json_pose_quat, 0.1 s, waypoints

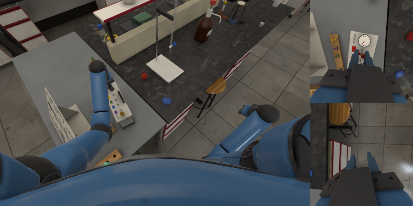R 358 -529 224, 37 -30 -88, -63 -77 0, 36. L 612 267 208, 22 11 -97, 41 -91 0, 19. Base. Camera 96 -5 885, 48 -3 -88, -6 -100 0
{"right": {"position": [0.358, -0.529, 0.224], "rotation": [0.081, 0.913, -0.325, 0.233], "gripper": 0.036}, "left": {"position": [0.612, 0.267, 0.208], "rotation": [0.029, -0.970, -0.210, -0.122], "gripper": 0.019}, "base": [0.000, 0.000, 0.000]}

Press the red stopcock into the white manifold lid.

{"right": {"position": [0.357, -0.528, 0.225], "rotation": [0.079, 0.912, -0.329, 0.232]}, "left": {"position": [0.613, 0.266, 0.191], "rotation": [0.027, -0.969, -0.211, -0.123], "gripper": 0.000}}
